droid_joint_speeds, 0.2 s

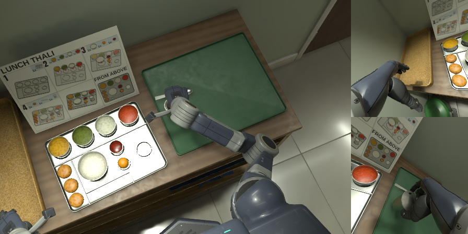R joints 55 47 -67 106 18 -95 48, 512 -289 113, 0 -1 -100, 89 -45 1, 33, tips 15 14 125, 15 78 125, 6 45 63, -10 42 56, -22 41 51. L joints 65 60 -60 115 42 -100 38, 469 309 199, 0 0 -100, -97 -24 0, 96, tips 15 12 123, 21 -106 124, 4 -106 125, -13 -107 122, -28 -104 102. Torso joints 600. Base. Camera 121 19 1369, 26 -22 -94, -64 -77 0

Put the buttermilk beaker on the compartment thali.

[-0.47, -0.07, -0.16, 0.24, -0.18, -0.28, 0.38, 0.82, 0.000, 0.000, 0.000, 0.000, 0.000, 0.000, 0.000, 0.000, 0.000, 0.000, 0.000, 0.000, 0.000, 0.000, 0.000, 0.01, -0.01, -0.01, 0.00, -0.01, 0.01, 0.00, 0.00, 0.000, 0.000, 0.000, 0.000, 0.000, 0.000, 0.000, 0.000, 0.000, 0.000, 0.000, 0.000, 0.000, 0.000, 0.000, 0.004, 0.000, 0.000, 0.00]
